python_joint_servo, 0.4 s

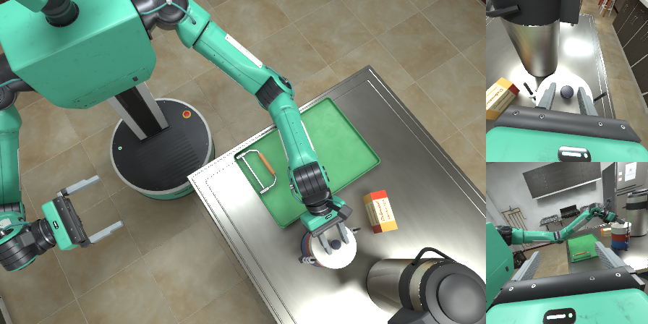R joints 39 35 -14 117 -64 68 -30, 505 -114 342, -1 100 -7, 100 1 -8, 110. L joints 57 29 -29 79 -152 69 21, 859 331 203, 81 1 -59, 1 -100 0, 44. Torso joints 675. Base. Camera 770 101 1085, -25 14 -96, 49 87 0
right.servo_j([0.689, 0.607, -0.244, 2.038, -1.117, 1.187, -0.515])
right.gripper.move(0.110)
left.servo_j([0.993, 0.510, -0.509, 1.375, -2.649, 1.207, 0.366])
left.gripper.move(0.044)
torso.move(0.675)
base.move(0.000, 0.000, 0.000)

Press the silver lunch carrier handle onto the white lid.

right.servo_j([0.688, 0.608, -0.244, 2.039, -1.117, 1.186, -0.515])
left.servo_j([1.004, 0.521, -0.504, 1.409, -2.636, 1.251, 0.373])
